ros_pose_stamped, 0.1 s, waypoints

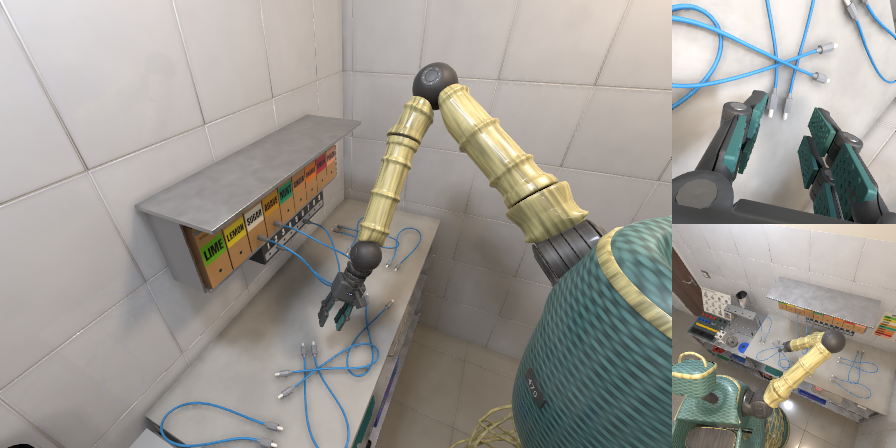R 596 -280 155, 41 25 -87, 87 16 46, 42. Base. Camera 501 319 919, 10 -81 -57, -99 -10 -2
pose: {position: {x: 0.5963, y: -0.2803, z: 0.1548}, orientation: {x: 0.602, y: 0.758, z: 0.236, w: 0.086}}
gripper: {position: 0.0424}
base: {forward: 0.0000, left: 0.0000, turn_left: 0.000}

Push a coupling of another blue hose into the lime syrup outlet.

pose: {position: {x: 0.6092, y: -0.2618, z: 0.1423}, orientation: {x: 0.698, y: 0.644, z: 0.310, w: 0.039}}
base: {forward: 0.0001, left: 0.0000, turn_left: 0.000}
